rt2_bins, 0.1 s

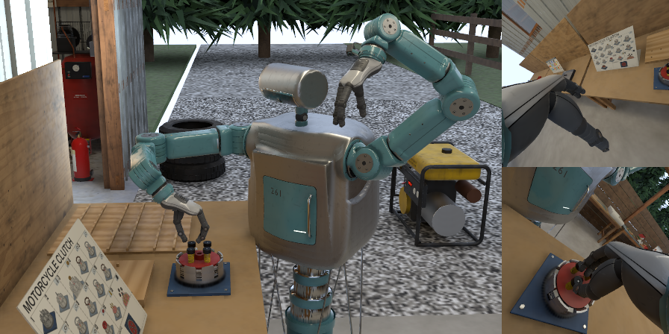R 458 -105 121, -4 8 -100, -50 86 9, 26, tips 15 26 124, 24 68 125, 7 67 125. L 325 306 496, 0 0 -100, -100 0 0, 96, tips 15 12 123, 21 -106 124, 4 -106 125. Base. Camera 1563 1000 776, -75 -60 -28, -63 78 0

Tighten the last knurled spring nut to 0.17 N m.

0 128 128 125 128 128 132 185 128 128 128 128 128 128 128 128 128 128 128 128 128 128 128 0 128 128 128 128 128 128 128 128 128 128 128 128
